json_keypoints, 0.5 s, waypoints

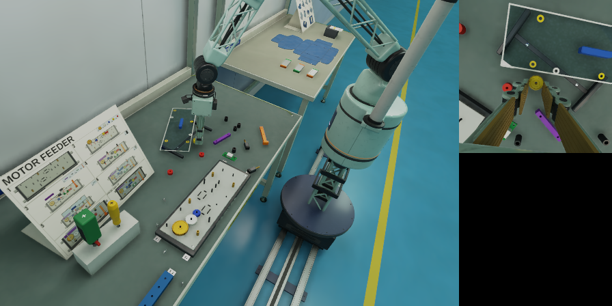R 631 534 850, 1 0 -100, 51 -86 0, 31. Base. Camera 113 1393 1705, 28 -68 -68, -86 -49 13
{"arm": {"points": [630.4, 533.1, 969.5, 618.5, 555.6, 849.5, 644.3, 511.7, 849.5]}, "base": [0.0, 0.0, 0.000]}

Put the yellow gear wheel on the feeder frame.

{"arm": {"points": [560.5, 597.1, 1019.5, 545.2, 614.1, 899.5, 576.8, 580.2, 899.6]}, "base": [0.1, 0.1, 0.000]}
